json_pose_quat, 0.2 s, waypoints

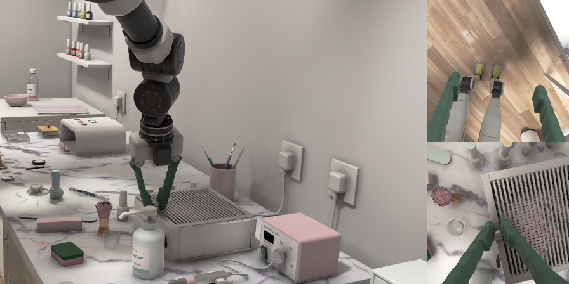R 424 -654 89, 26 8 -96, 66 -74 11, 10. L 348 -65 230, 0 0 -100, 0 -100 0, 124. Camera -676 -1079 490, 94 26 -22, 28 -96 6
{"right": {"position": [0.424, -0.654, 0.089], "rotation": [0.007, 0.923, 0.361, 0.136], "gripper": 0.010}, "left": {"position": [0.348, -0.065, 0.230], "rotation": [0.000, 1.000, 0.000, 0.000], "gripper": 0.124}}

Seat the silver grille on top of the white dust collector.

{"right": {"position": [0.419, -0.658, 0.085], "rotation": [0.006, 0.923, 0.361, 0.135], "gripper": 0.000}, "left": {"position": [0.349, -0.066, 0.230]}}
